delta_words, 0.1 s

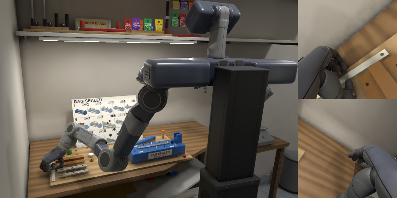R 316 295 1438, 0 100 0, -30 0 95, 96, tips 15 -12 123, 21 106 124, 4 106 125, -13 107 122, -28 104 102. L -443 649 1061, 0 100 0, 93 0 36, 11, tips 17 -28 106, 18 -65 107, 6 -43 74, -10 -40 66, -21 -39 59. Base. Camera 657, 1 25 97, 100 -3 0

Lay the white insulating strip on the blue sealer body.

R right 0 tipaway 0 L down 2 tipaway 0 open 1t500500500i500500501m500500500r500500500l500500500 B500500500
